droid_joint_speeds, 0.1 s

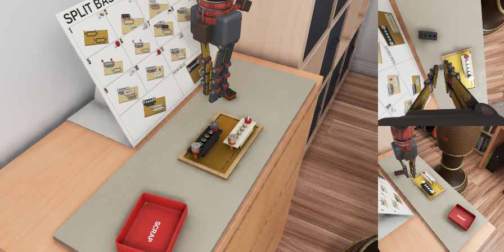R joints -10 33 30 76 0 42 -56, 670 115 871, 0 0 -100, -91 41 0, 15. Torso joints 245. Camera 481 785 1335, 26 -73 -63, -94 -34 0

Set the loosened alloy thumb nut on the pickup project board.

[0.03, 0.17, -0.08, -0.21, -0.04, 0.09, 1.90, 0.93, 0.000]
